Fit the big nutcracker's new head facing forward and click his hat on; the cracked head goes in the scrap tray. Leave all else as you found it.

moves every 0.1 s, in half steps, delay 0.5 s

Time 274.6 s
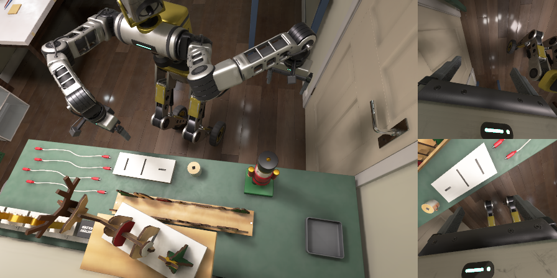C565 R392688346500600500411500546110e350643404 L551676378500600500411500546110e484632354

hold
B502500503
B506500512
B512500525
B518501538
R502500499 L503500501 B523501549
B528501558
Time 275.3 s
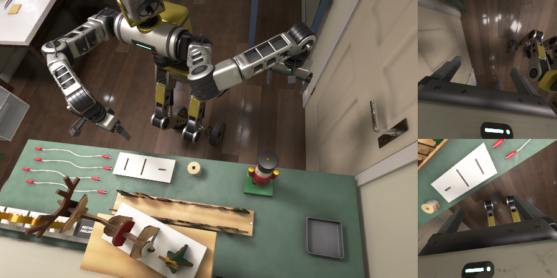C565 R392688346500600500411500546110e350643404 L551676378500600500411500546110e484632354

R502500499 B531502566
B534502572
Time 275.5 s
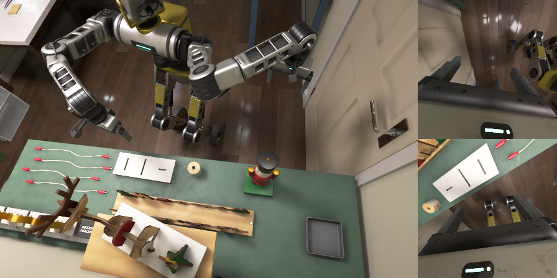C565 R395688343500600500410500543110e351643399 L552676380500600500410500543110e486632354

L500502500 B536503575
R502500499 B536503577
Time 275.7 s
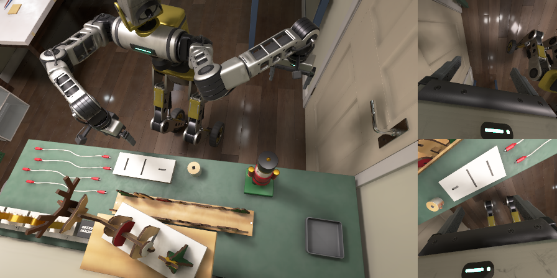C565 R401688336500600500407500536110e353643389 L556676385500600500407500536110e492632354

B536503576
B535502573
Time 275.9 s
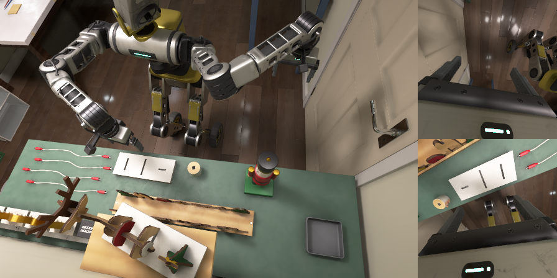C565 R410687328500600500404500527110e358643376 L559676392500600500404500527110e499632354

B532502568
B529502561
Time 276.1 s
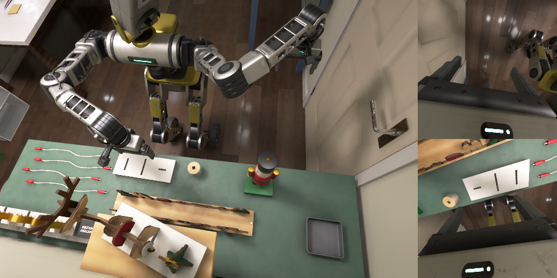C565 R422688319500600500401500516110e364643361 L563676400500600500401500516110e507632355

B525501553
R498500501 B520501542
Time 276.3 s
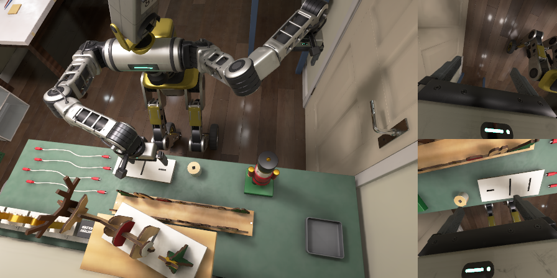C565 R435688312500600500400500504110e373643347 L565676408500600500400500504110e515632358

B514500531
L500500500 B508500518
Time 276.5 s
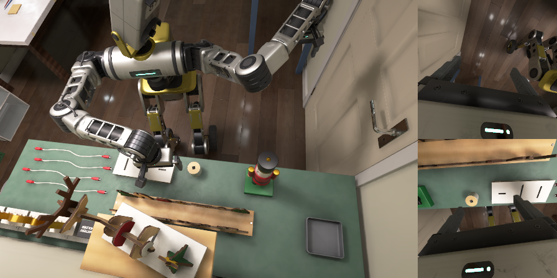C565 R447688307500600500400500494110e382643335 L566676416500600500400500494110e522632361

R498500501
L499500498
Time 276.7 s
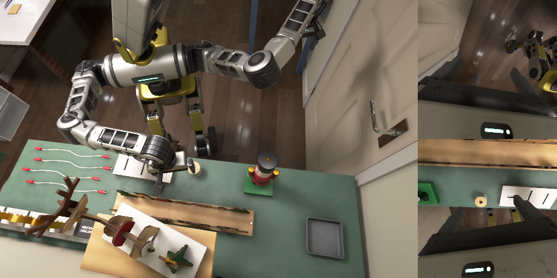C565 R457688303500600500401500485110e390643326 L567676422500600500401500485110e527632363

hold
hold
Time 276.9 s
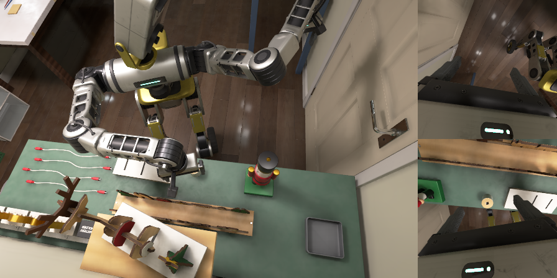C565 R463688302500600500402500480110e394643321 L567676426500600500402500480110e530632365

hold
R504498499497498499472 L500506489496502499468
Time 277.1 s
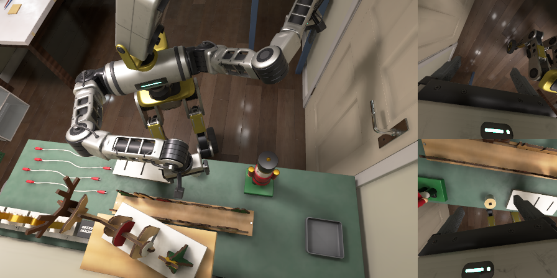C565 R465688302500600500402500479110e396643320 L567676427500600500402500479110e531632366

R510496498491492499500 L500514470489506498500
R520494497482484496500 L500530436473512495500
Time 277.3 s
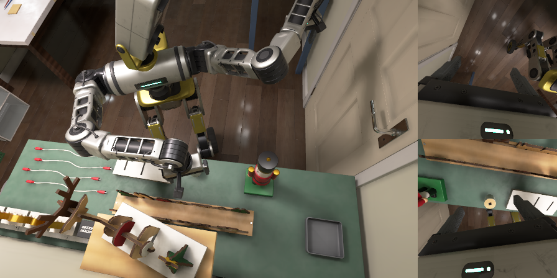C565 R464688302500600500402500479110e395643320 L567676426500600500402500479110e530632365

R530490495474478492500 L500544404459518493500
R539486496468472488500 L496548384451522494500
R544482497467470486500 L493546375450524497500e471472498
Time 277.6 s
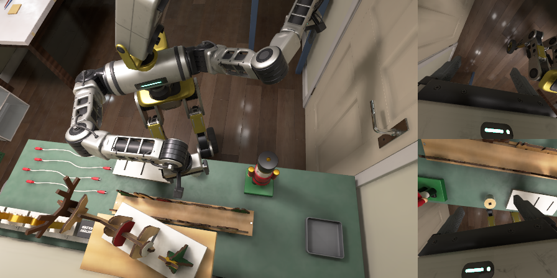C565 R464688302500600500402500479110e395643320 L567676426500600500402500480105e530632365

R544480499469470484500 L489540370449524499500e470454511
R545478501469470484500 L483534370449524501500e476458517
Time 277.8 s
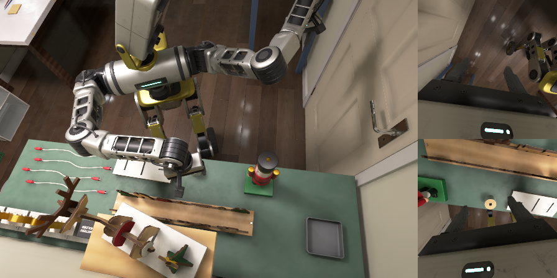C565 R466687302501600495403500475082e396642320 L567678422501600494402500482078e528631364

R546476503470468481500 L477524370452526502500e485474512
R548476504471468479500 L475518371455526504500
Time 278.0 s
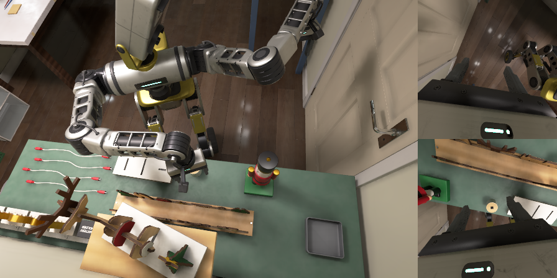C565 R469686301505599485406500467082e396641321 L567684410502597477401500490078e525628363

R548474504472470476500 L469508373458526507500
R547472506474470475500 L462498378460526508500e495476521
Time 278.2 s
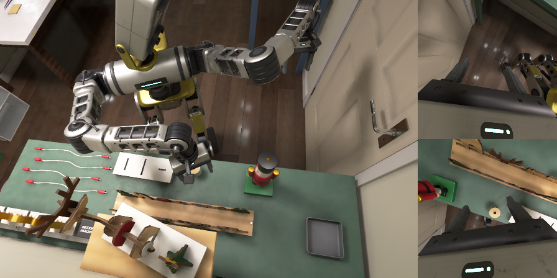C565 R474684301513596474410500456082e396640321 L566689397500591459400500499078e522624364

R548472508476468475500 L458488383465524508500e491472522
R548470510478468474500 L455478388469524509500e488484509
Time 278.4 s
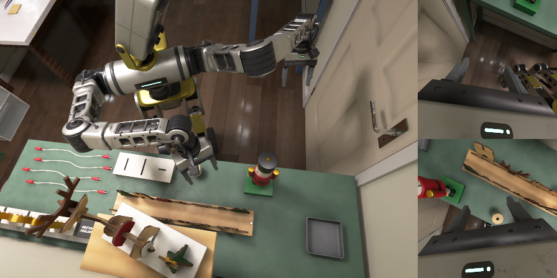C565 R479681301522591465416500446082e395638322 L564692383495582443400500508078e520621365

R550470510480468473500 L454472396476524509500e481492494
R549470512479468471500 L450466403480522509500
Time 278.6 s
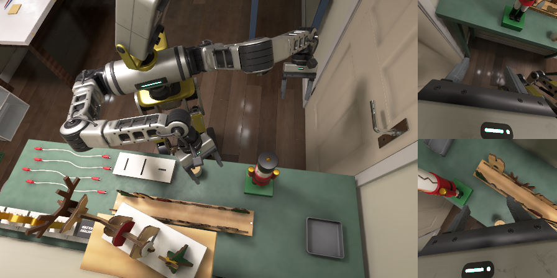C565 R484679301534585459423500436082e393638321 L561694369487572431402500518078e519620365

R548468515481470471500e490518491 L448458410484520508500
R548466517485470469500e490522491 L449454417488520507500
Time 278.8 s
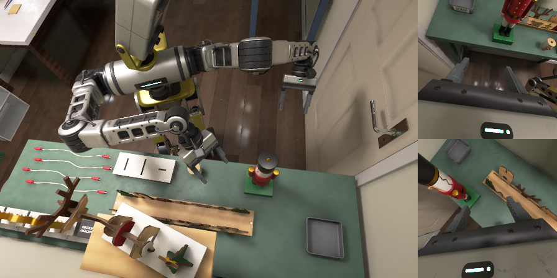C565 R490676302546577456431500428082e392639320 L557693355478560423404500527078e518617367

R546468515487470469500e494530489 L451452428489518506500
R541470513489472470500e498532490 L455456440493514505500
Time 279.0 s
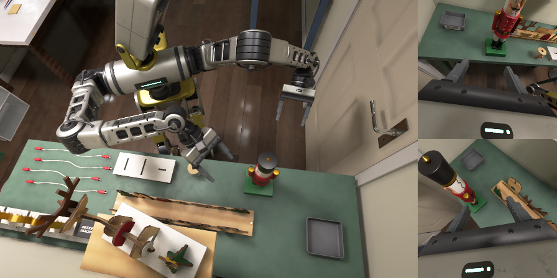C565 R495672303559568456440500420082e391640320 L552691344469551420407500536078e516616367

R529476511493480479500 L469466460496510501500
R517486507496488489500 L482480479498506501500
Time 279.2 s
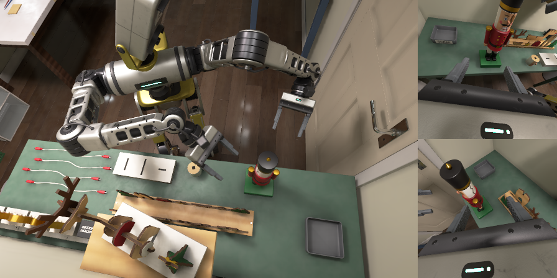C565 R500669305570558459450500413082e390642319 L546687333461545419410500543078e513615365

R508496504498494494500 L493492492
R503500501
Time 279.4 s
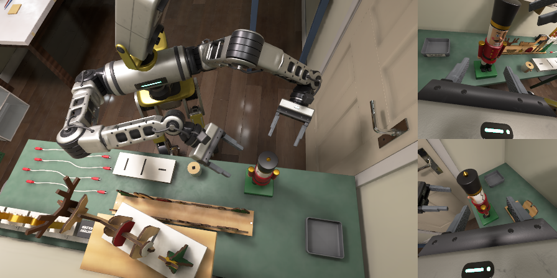C565 R506666307581548465460500408082e389645318 L540682325454540421413500550078e509614364

hold
hold
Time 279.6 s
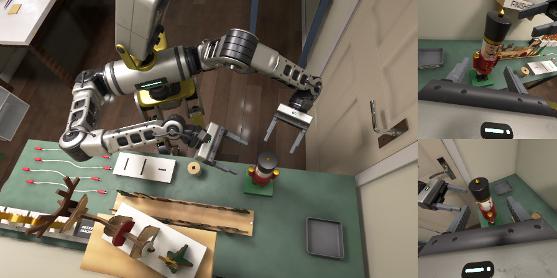C565 R510662308588538472469500405082e390648317 L536677319450538422416500554078e506612364

R506502498501500504500 L498504494
R516504496503498508500 L493508488500502500500
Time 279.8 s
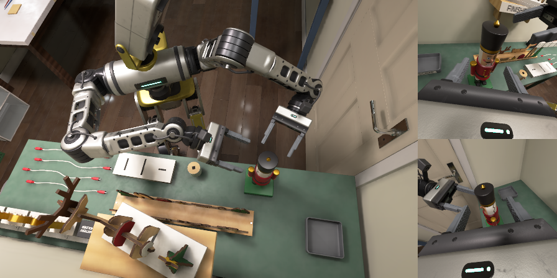C565 R511661309590535474473500404082e390649317 L534676317449538423417500556078e505612364

R535510492503494514500 L484514474500504500500
R553514487504492518500 L475520460500506500500
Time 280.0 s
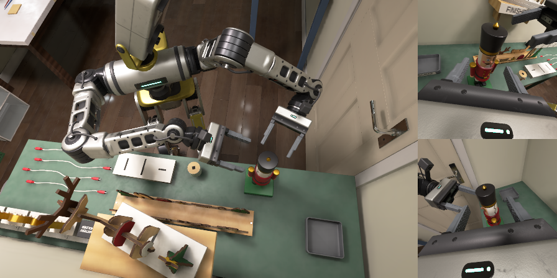C565 R511661309591534475473500404082e390649317 L534676317449538423417500556078e505612364

R557516488504492516500 L469522456
R554520489503496509500 L471522460500502500500
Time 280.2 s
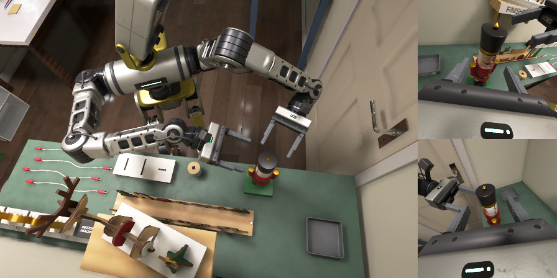C565 R511661309590534475473500404082e390648317 L534676317449538423417500555078e505612364

R545522490501498504500 L474518465
R537520491 L479514471
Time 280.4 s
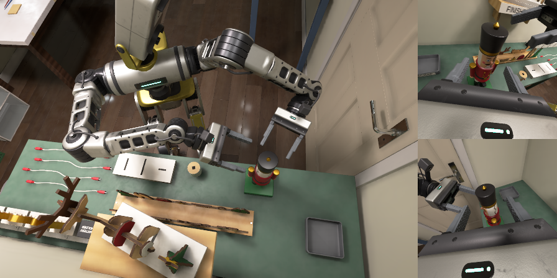C565 R513662308590537475473500404082e392648317 L534676316448538423417500556078e505613363

R523512494 L487508481
R512504498 L492504490
